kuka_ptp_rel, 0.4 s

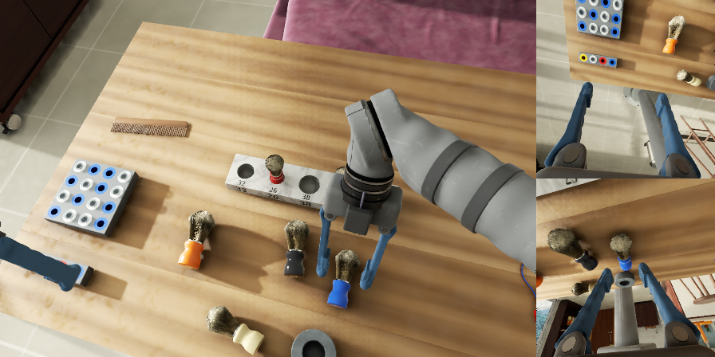R joints 84 57 -97 85 -106 115 17, 459 -346 76, -42 23 -88, -48 -88 0, 52. L joints 95 27 -84 97 136 -120 84, 518 81 223, 0 0 -100, -46 -89 0, 124. Camera 298 -256 718, 48 0 -88, -18 -98 -10

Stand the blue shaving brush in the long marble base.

R: PTP_REL {A1 -1.67, A2 -0.15, A3 0.18, A4 -0.11, A5 0.17, A6 -1.81, A7 0.64}
